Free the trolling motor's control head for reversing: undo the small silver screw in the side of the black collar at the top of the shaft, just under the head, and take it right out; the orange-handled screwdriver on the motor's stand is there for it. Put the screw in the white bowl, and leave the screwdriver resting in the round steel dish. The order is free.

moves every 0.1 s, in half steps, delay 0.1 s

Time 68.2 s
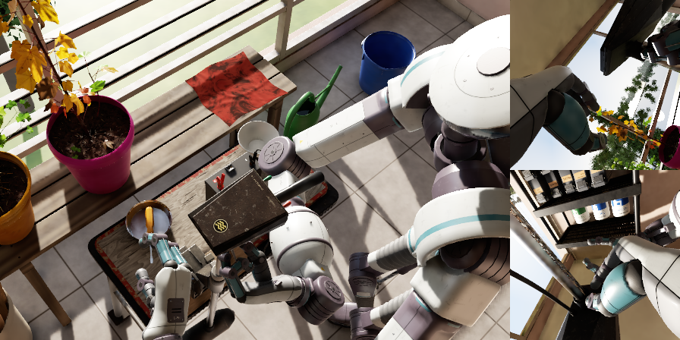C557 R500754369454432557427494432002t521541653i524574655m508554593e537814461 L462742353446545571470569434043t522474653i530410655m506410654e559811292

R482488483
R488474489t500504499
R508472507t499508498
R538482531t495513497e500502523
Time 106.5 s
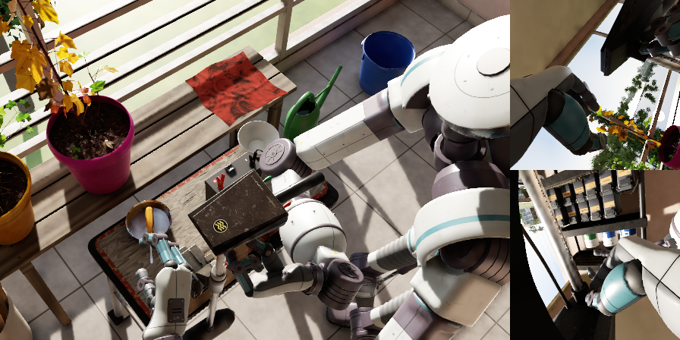C557 R502752369439435546426525438000t523544653i524571654m509556579e538814460 L462742353446545571470569434043t522474653i530410655m506410654e559811292

R500500500510502487500e480478498
R500500500509502489500e483480497
hold
R501500498502500497500
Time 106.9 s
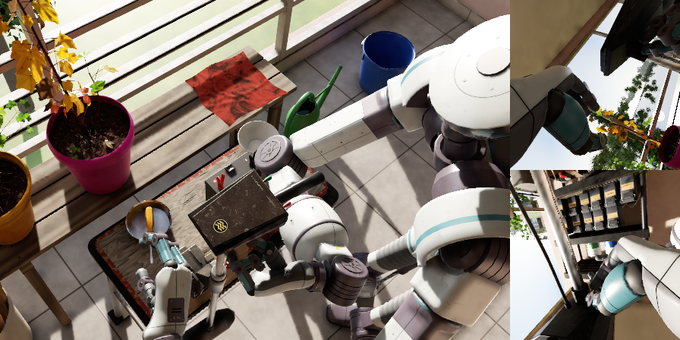C557 R502752369435438543428535440000t522544653i524571654m509556579e534810459 L462742354446545571470569434043t522474653i530410655m506410654e559811292

R503500495
R504500493
R505502491
R506504490
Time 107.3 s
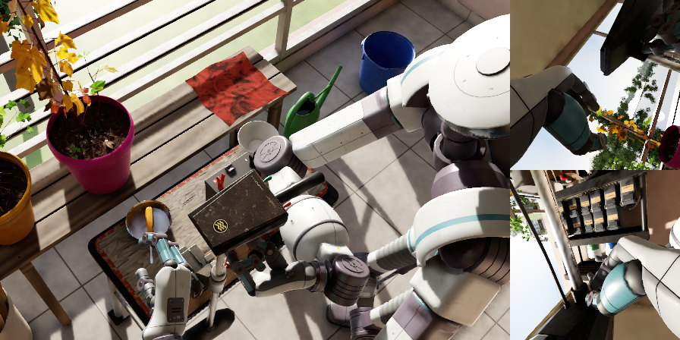C557 R502752369434438542428536441000t523544653i525571654m509556579e534810458 L462742354446545571470569434043t522474653i530410655m506410654e559811292

R507504488
R507504488
R508504491t500501500i499501500m500500501
R508504491t500501500i500501500m500500502
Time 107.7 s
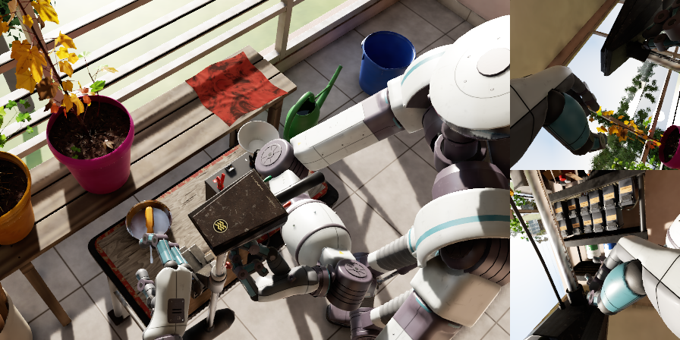C557 R504753366434438542428536441000t522549652i525567653m509556579e535810456 L462742353446545571470569434043t522474653i530410655m506410654e559811292

Rt500496502i499505502m500499514
Rt500500502i500501502
Rt500501501
Rt500505500i500496500
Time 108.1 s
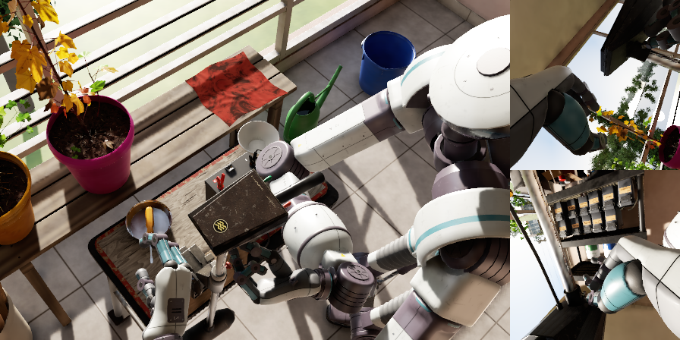C557 R505753365434438542428536441000t521547654i524570655m509554591e535811455 L462742353446545571470569434043t522474653i530410655m506410654e559811292

R500500500498500503500t500497500i500502500
R500500500490498513500t500492500i499507500
R497500501483498522500t500490500i499509500
R496500500480496527500
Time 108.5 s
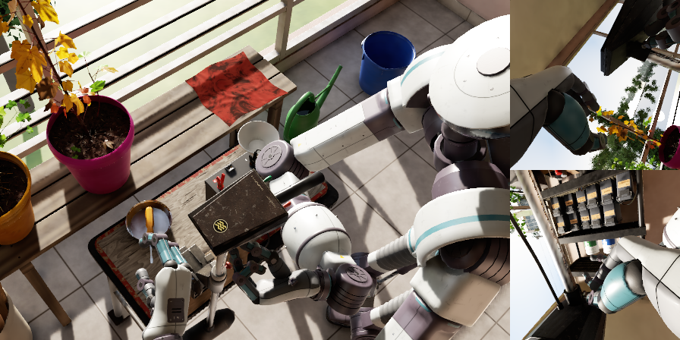C557 R505753365437436545427529439000t522544653i524573655m509555593e535811455 L462742353446545571470569434043t522474653i530410655m506410654e559811292

R494500499479496529500t500496500
R494500499479496529500
R496500500478496531500e490486501
R496500500478496531500
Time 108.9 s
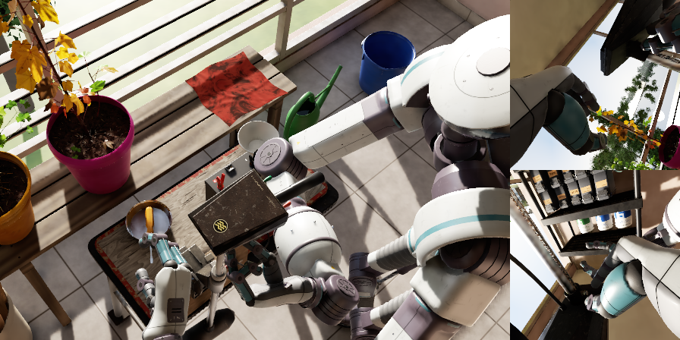C557 R504752366450432554425503434007t521539653i524577655m509555593e534810457 L462742353446545571470569434043t522474653i530410655m506410654e559811292

R494498499476496530500e507508492
R494498499477496528500e517520487
R497500498479496529500
R497498498479496529500
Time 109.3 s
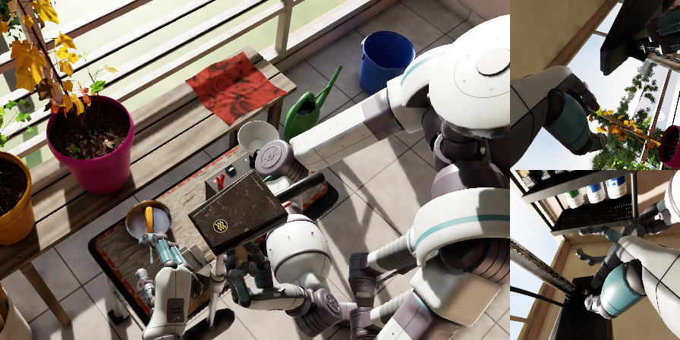C557 R504752366464433565429475434007t521539653i524577655m509555593e535810455 L462742353446545571470569434043t522474653i530410655m506410654e559811292

R496498500479496529500
R495498501480498527500
R493498505481498526500
R492498507485498519500
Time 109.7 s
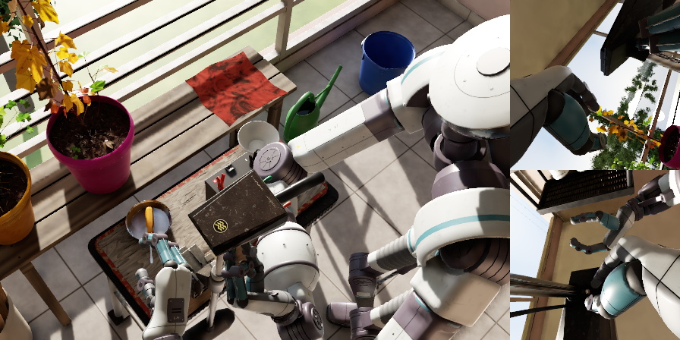C557 R503752367475436573437453438007t521539653i524577655m509555593e534808452 L462742353446545571470569434043t522474653i530410655m506410654e559811292

R492498507491498511500
R493500508497500505500
R495500509499500502500
R497500505
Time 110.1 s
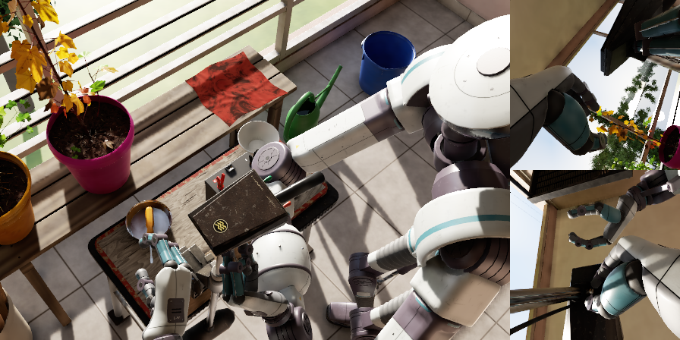C557 R502752369481440578443442441007t521539653i524577655m509555593e532806451 L462742353446545571470569434043t522474653i530410655m506410654e559811292

hold
Rt500502500i500498500
R500500500t500505500i501495500
Rt500506500i501494500
Rt500505500i501494500
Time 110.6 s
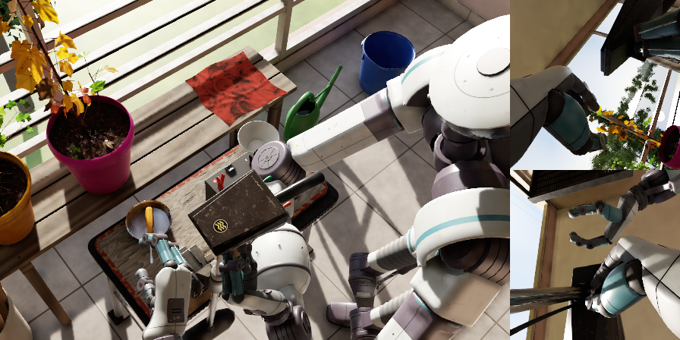C557 R501752369481440578443442441003t521541653i524575655m509555593e532806452 L462742353446545571470569434043t522474653i530410655m506410654e559811292

Rt500505500i500499500
Rt500505500i500500499
Rt500502499i501494498
Rt500505498i501489497m500499497
Rt500506497i501488497m500499496
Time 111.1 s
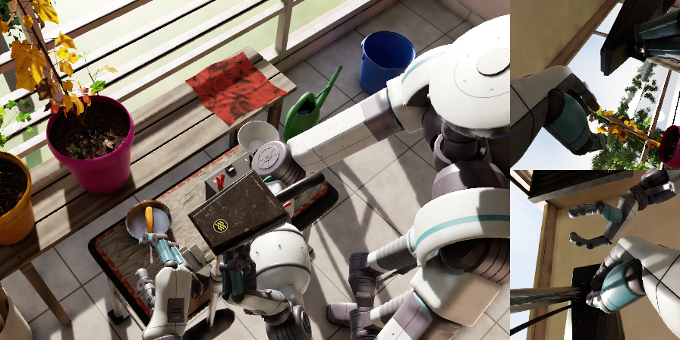C557 R501752369481440578443442441000t522545654i524574655m509555593e532806452 L462742353446545571470569434043t522474653i530410655m506410654e559811292

hold
Rt501506498m500500496
Rm500500496
R500500500m500500496
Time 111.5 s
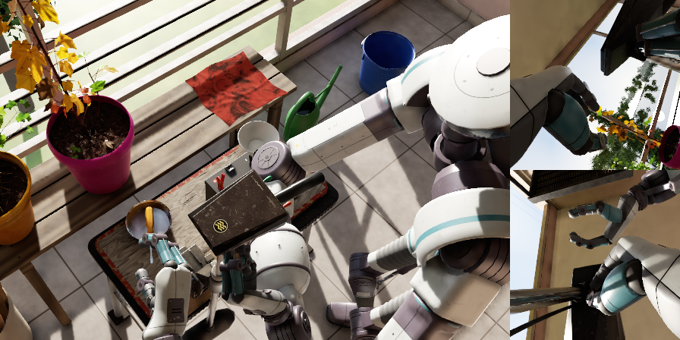C557 R501751369481440578443442441000t521545653i524572655m509554588e532806452 L462742353446545571470569434043t522474653i530410655m506410654e559811292

Rm500500496
R502502501508502491500
R502502504517504478500m500500496e506510522
R504502505521504471500
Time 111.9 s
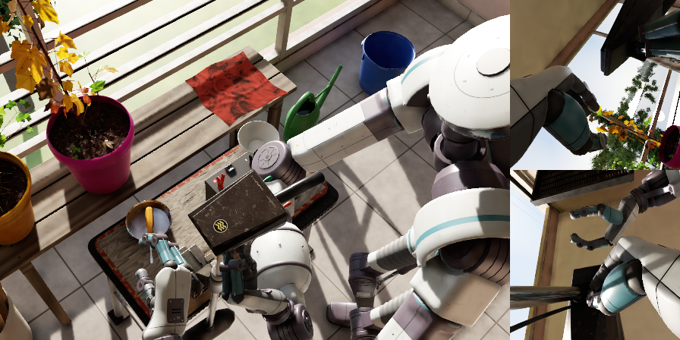C557 R501752369478438575440448440000t521545653i524572655m509554583e533807452 L462742353446545571470569434043t522474653i530410655m506410654e559811292

R504500505522504469500
R504502505525504468500t501507498i501492498m500501498
R504500505525502468500e508516523
R504500505524504470500
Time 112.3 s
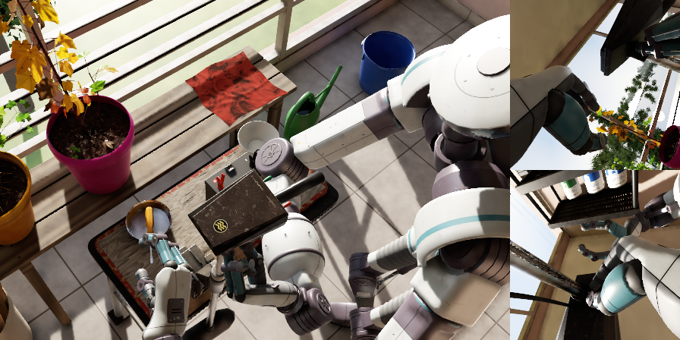C557 R502752369465433565429474435000t521545653i524572655m509555580e535810457 L462742353446545571470569434043t522474653i530410655m506410654e559811292

R502498504524504470500
R502498504522504469500
R504498505522504469500e510508503
R502498504517502478500
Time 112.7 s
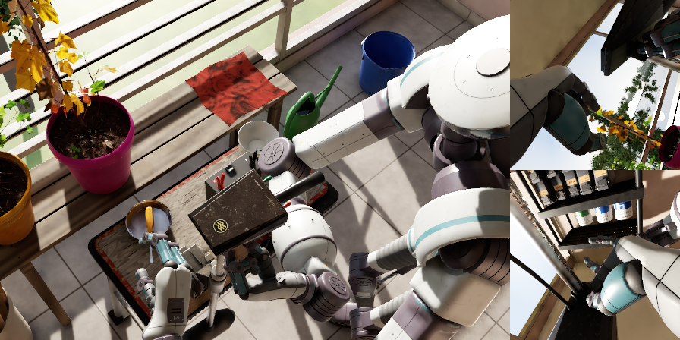C557 R502752369451432554425502434000t521545653i524571655m509555579e537814460 L462742353446545571470569434043t522474653i530410655m506410654e559811292

hold
R499500502
hold
hold
